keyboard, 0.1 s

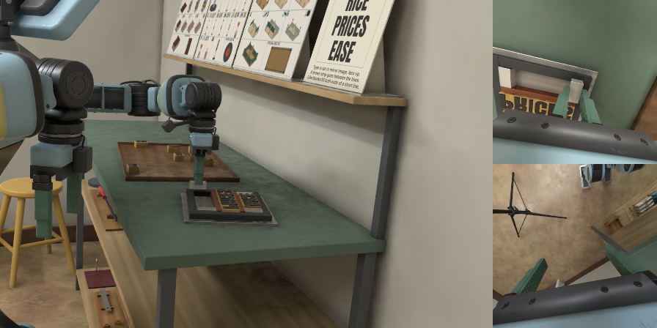R -267 292 828, 0 100 0, 5 0 100, 110. L -93 350 1365, 0 100 0, -15 0 99, 21. Base. Camera 410, 2 22 98, 100 -8 0

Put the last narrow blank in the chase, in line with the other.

L> f2 w1 x21
